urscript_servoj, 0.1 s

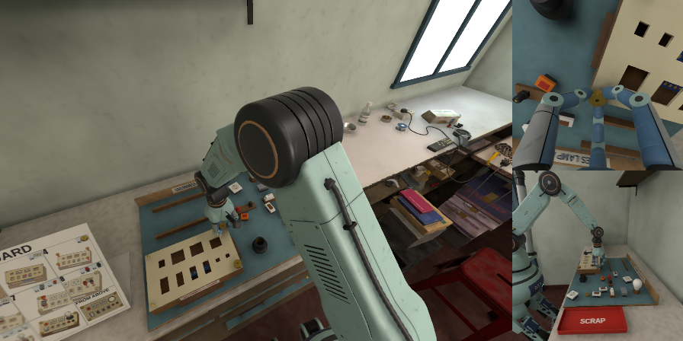R joints -18 31 105 -5 36 -61, 447 154 80, 0 0 -100, 12 99 0, 18, tips 0 -17 146, 15 7 146, -14 10 146. Torso joints 260. Base. Camera 50 180 732, 67 -26 -70, -36 -93 0
servoj([-0.3179, 0.5421, 1.8303, -0.0816, 0.6228, -1.0653])
rq_move(222)
set_thumb([0.000, -0.017, 0.146])
set_index([0.015, 0.007, 0.146])
set_middle([-0.014, 0.010, 0.146])
set_torso([0.260])
set_base([0.000, 0.000, 0.0000])

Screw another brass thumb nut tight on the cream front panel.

servoj([-0.3186, 0.5423, 1.8299, -0.0844, 0.6238, -0.5737])
rq_move(249)
set_thumb([0.000, -0.006, 0.141])
set_index([0.000, 0.001, 0.138])
set_middle([0.000, -0.002, 0.137])
set_base([0.000, 0.000, 0.0001])
